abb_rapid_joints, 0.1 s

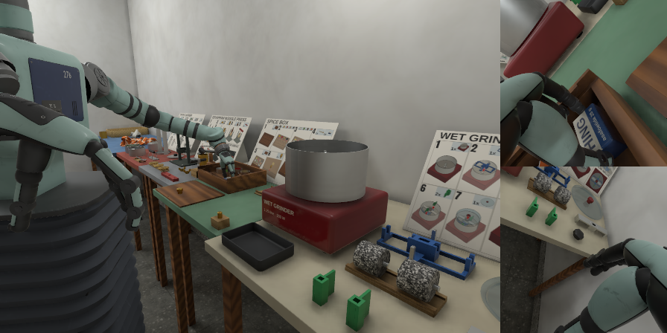R joints 30 140 -57 138 84 -13 45, 310 -428 261, 0 0 -100, 100 0 0, 81, tips 13 -10 103, 18 89 104, 3 90 105. L joints 25 66 -34 71 137 -65 -63, 464 403 45, 7 -12 -99, -49 86 -14, 30, tips 12 -11 104, 13 -68 105, 5 -38 53. Torso joints 301. Base. Camera 445 -671 364, 10 97 -24, 99 -10 -2
T_ROB_R: MoveAbsJ [30.1,140.0,-57.2,137.9,83.7,-13.2,45.3], vmax, fine, tool0;
T_ROB_R: g_MoveTo 80.6;
T_ROB_R: Set_thumb [12.6,-10.3,103.3];
T_ROB_R: Set_index [17.8,89.0,104.3];
T_ROB_R: Set_middle [3.4,89.6,105.3];
T_ROB_L: MoveAbsJ [25.3,65.5,-34.1,71.1,137.2,-64.6,-62.9], vmax, fine, tool0;
T_ROB_L: g_MoveTo 29.8;
T_ROB_L: Set_thumb [11.9,-10.5,104.1];
T_ROB_L: Set_index [12.7,-67.7,105.3];
T_ROB_L: Set_middle [5.4,-38.3,52.6];
Set_torso [301.1];
Set_base [0.0,0.0,0.0];

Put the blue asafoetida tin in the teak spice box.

T_ROB_L: g_MoveTo 27.0;
T_ROB_L: Set_thumb [12.9,-10.5,104.1];
T_ROB_L: Set_index [12.7,-68.7,105.3];
T_ROB_L: Set_middle [5.4,-37.1,52.8];
